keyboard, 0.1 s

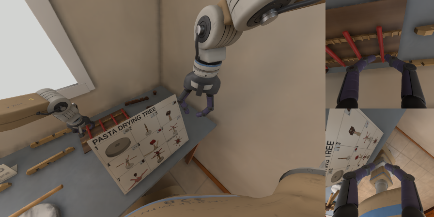R 104 276 252, 0 100 0, 93 0 -36, 22, tips 0 -19 146, 0 19 146. L -441 540 358, -22 94 27, -82 -3 -57, 20, tips 0 19 146, 0 -17 147. Base. Camera 612, 0 72 70, 100 0 0

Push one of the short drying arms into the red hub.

L> a3 f4 w1 i1 q1
